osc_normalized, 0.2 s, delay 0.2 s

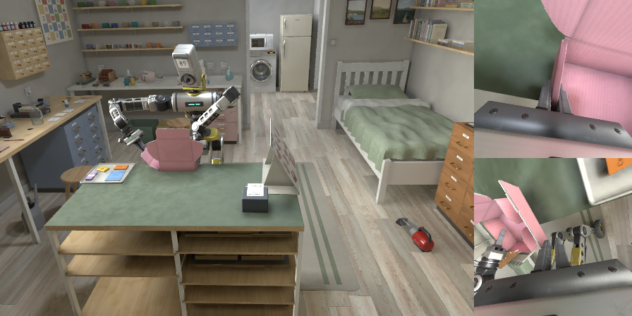R 351 -296 905, 6 56 -83, -27 -79 -55, 10. L 424 29 853, 58 -3 -81, -6 -100 0, 9. Base. Camera 2218 257 1704, -91 0 -42, 2 100 -3

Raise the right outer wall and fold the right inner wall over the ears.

[0.076, 0.108, 0.073, -0.022, -0.126, 0.088, 0.17, 0.000, 0.000, 0.000, 0.000, 0.000, 0.000, 0.91, 0.000, 0.000, 0.000]
